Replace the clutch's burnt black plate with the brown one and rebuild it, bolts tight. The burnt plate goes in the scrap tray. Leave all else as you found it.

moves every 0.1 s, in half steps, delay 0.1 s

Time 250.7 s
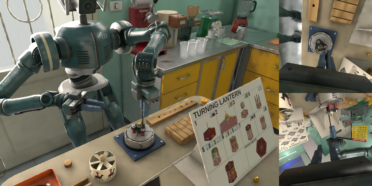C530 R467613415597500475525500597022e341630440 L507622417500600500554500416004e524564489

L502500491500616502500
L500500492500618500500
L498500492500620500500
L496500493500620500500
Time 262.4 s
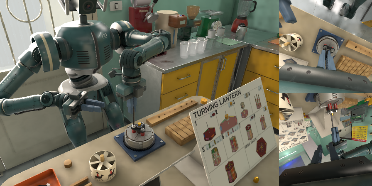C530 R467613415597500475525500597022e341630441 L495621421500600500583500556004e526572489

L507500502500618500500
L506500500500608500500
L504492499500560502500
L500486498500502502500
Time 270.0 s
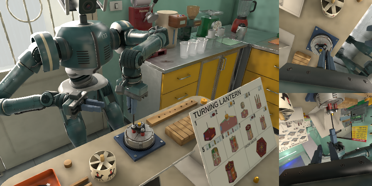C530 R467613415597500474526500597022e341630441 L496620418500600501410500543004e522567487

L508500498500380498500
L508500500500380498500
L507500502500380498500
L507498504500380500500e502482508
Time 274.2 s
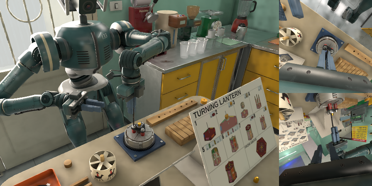C530 R467613415597500475525500597022e341630440 L495622421500600500574500567004e526573489

L507500502500622500500
L506500500500612500500
L504494499
L500486500500502500500
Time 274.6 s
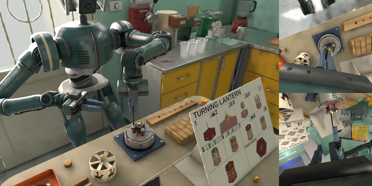C530 R467613415597500475525500597022e341630440 L497622422500600500600500492004e527574489

L496486499498444500500e499482502
L491492498498402500500
L493500498500384500500
L493502496502382500500
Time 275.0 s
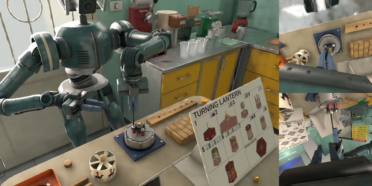C530 R467613415597500475525501597022e341630440 L495620422500600500592500539004e526571489

L495500495500380500500
L496500493500380498500
L498500492500380498500
L498500492500380500500
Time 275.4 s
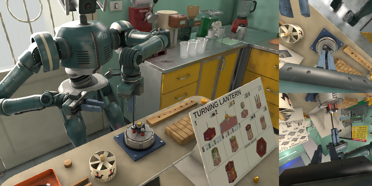C530 R467613415597500474526500597022e341630440 L494620420500600500529500596004e524570488

L500500492500382500500
L504500493500380498500
L504500493500380498500
L505500495500382498500
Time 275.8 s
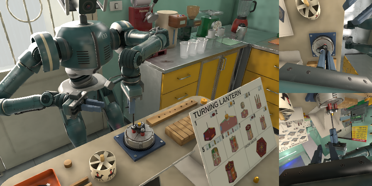C530 R467613415597500474526500597022e341630440 L495620419500600500445500584004e523569487

L507500496500380500500e496484501
L509500496498380500500
L508498498498382499500
L509500502500382498500
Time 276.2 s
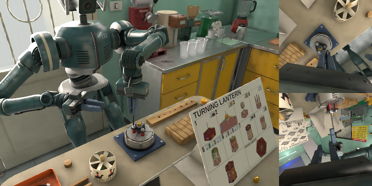C530 R467613415597500474526501597022e341630441 L496620418500600500401500511004e522566488

L509500502500380500500
L507500504500380500500
L506500507502380500500
L506500507500380498500
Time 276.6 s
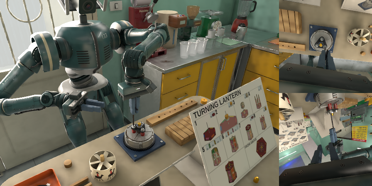C530 R467613415597500475525500597022e341630441 L498620418500600500427500431004e523563489

L504500507500380498500
L502500508500380500500
L500500508500380500500
L500500506500390500500e493476506
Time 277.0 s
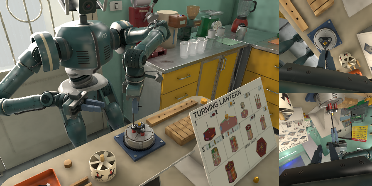C530 R467613415597500475525500597022e341630441 L498620420500600500507500400004e523560490

L499500504500430500500
L499502502500472500500
L498506500
L500506500
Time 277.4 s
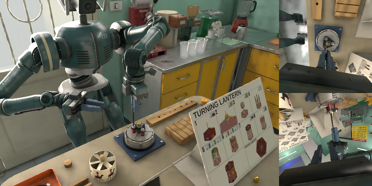C530 R467613415597500475525500597022e341630440 L498620421500600500548500412004e522558491

L500508500
L500506500
L500504500
hold
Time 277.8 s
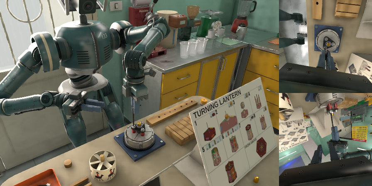C530 R467613415597500475525500597022e341630440 L498622421500600500547500412004e523558491

hold
L501500496500550500500
L500500494500600500500
L500500492500620502500
L498500492500620502500
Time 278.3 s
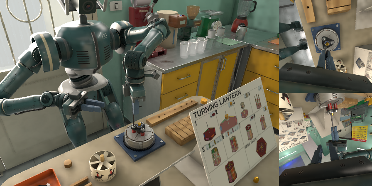C530 R467613415597500474526500597022e341630440 L498622420500600500503500400004e523561490

L496500493500622502500
L494500493500622500500
L492500494500622502500
L493500496500622502500
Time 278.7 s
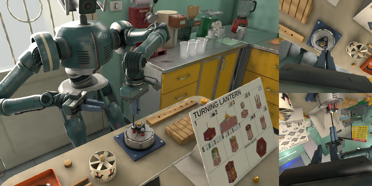C530 R467613415597500474526500597022e341630440 L498622418501600500425501434004e522565488

L491500498500622502500
L492500500500622502500
L492500500500622502500
L492500502500620502500
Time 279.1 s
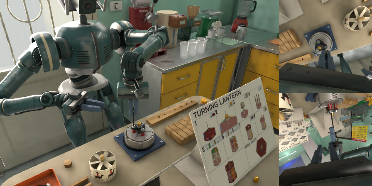C530 R467613415597500474526500597022e341630440 L496622418500600500402500517004e522568487

L493500504500622502500
L493500506500622502500
L496500507500622502500
L496500507500622502500
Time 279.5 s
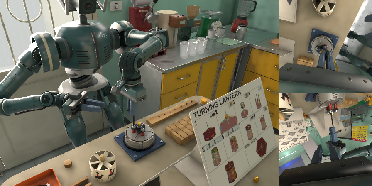C530 R467613415597500475525500597022e341630440 L495622419501600500451500587004e523570487

L498500509500622502500
L500500508500620502500e510504508
L502500508500622502500e510502508
L502500508500622502500e507504502
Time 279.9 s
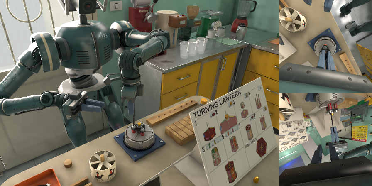C530 R467613415597500475525500597022e341630440 L495622421500600500537500593004e525571488

L503500505500620502500
L505500505500622502500
L507500502500622502500
L506500500500612502500
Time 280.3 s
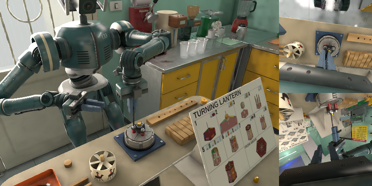C530 R467613415597500475525500597022e341630440 L496622422500600500596500529004e527573489

L502494500500562500500
L498488500500502500500
L494486500500444500500
L494492500500402500500
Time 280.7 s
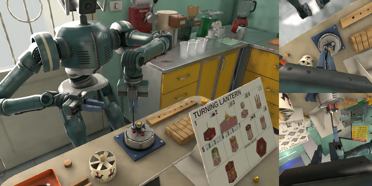C530 R467613415597500474526500597022e341630440 L496621422500600500600500500004e527572489

L495500497500384500500
L493502496500382500500
L492500494500382500500
L496500493500380498500e491486496
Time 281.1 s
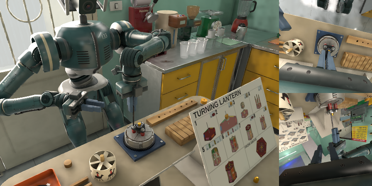C530 R467613415597500474526500597022e341630440 L495620421500600500567500574004e525571488

L500500492500380498500e491484498
L500500492500380500500
L500500492500380500500
L502498493500380498500
